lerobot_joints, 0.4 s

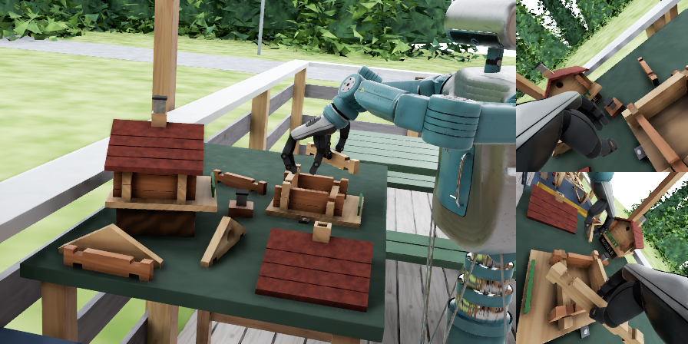R joints 83 46 -67 133 58 -85 55, 443 -112 132, 0 0 -100, 89 45 0, 13, tips 14 31 125, 21 59 126, 4 60 125. L joints 103 37 -90 108 61 -71 67, 552 93 141, -1 -7 -100, -98 20 0, 28, tips 16 -25 125, 21 -68 125, 5 -68 125. Torso joints 253. Base. Camera 782 1443 497, -9 -96 -27, -99 7 8
{"right_j1.pos": 82.7, "right_j2.pos": 45.6, "right_j3.pos": -67.1, "right_j4.pos": 133.1, "right_j5.pos": 57.6, "right_j6.pos": -84.9, "right_j7.pos": 55.1, "right_grip.pos": 14, "right_thumb_x.pos": 14.5, "right_thumb_y.pos": 31.4, "right_thumb_z.pos": 124.5, "right_index_x.pos": 20.8, "right_index_y.pos": 59.2, "right_index_z.pos": 125.9, "right_middle_x.pos": 3.9, "right_middle_y.pos": 60.3, "right_middle_z.pos": 125.1, "left_j1.pos": 103.2, "left_j2.pos": 36.6, "left_j3.pos": -89.6, "left_j4.pos": 108.3, "left_j5.pos": 61.5, "left_j6.pos": -70.8, "left_j7.pos": 66.8, "left_grip.pos": 29, "left_thumb_x.pos": 15.6, "left_thumb_y.pos": -24.8, "left_thumb_z.pos": 124.7, "left_index_x.pos": 21.4, "left_index_y.pos": -68.1, "left_index_z.pos": 125.3, "left_middle_x.pos": 4.5, "left_middle_y.pos": -67.9, "left_middle_z.pos": 125.2, "t1.pos": 252.8, "forward.pos": 0.0, "left.pos": 0.0, "turn_left.pos": 0.0}

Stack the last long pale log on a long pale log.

{"right_j1.pos": 85.1, "right_j2.pos": 31.7, "right_j3.pos": -71.0, "right_j4.pos": 130.9, "right_j5.pos": 49.6, "right_j6.pos": -101.4, "right_j7.pos": 77.8, "right_grip.pos": 1, "right_thumb_x.pos": 16.0, "right_thumb_y.pos": 44.5, "right_thumb_z.pos": 121.0, "right_index_x.pos": 20.3, "right_index_y.pos": 50.0, "right_index_z.pos": 122.7, "right_middle_x.pos": 4.0, "right_middle_y.pos": 56.5, "right_middle_z.pos": 124.2, "left_j1.pos": 104.7, "left_j2.pos": 46.5, "left_j3.pos": -90.7, "left_j4.pos": 112.2, "left_j5.pos": 62.9, "left_j6.pos": -70.2, "left_j7.pos": 59.6, "left_grip.pos": 29, "left_thumb_x.pos": 15.5, "left_thumb_y.pos": -24.3, "left_thumb_z.pos": 124.0, "left_index_x.pos": 21.3, "left_index_y.pos": -67.8, "left_index_z.pos": 125.2, "left_middle_x.pos": 4.5, "left_middle_y.pos": -67.7, "left_middle_z.pos": 125.2, "t1.pos": 253.1, "forward.pos": 0.0, "left.pos": 0.0, "turn_left.pos": 0.0}
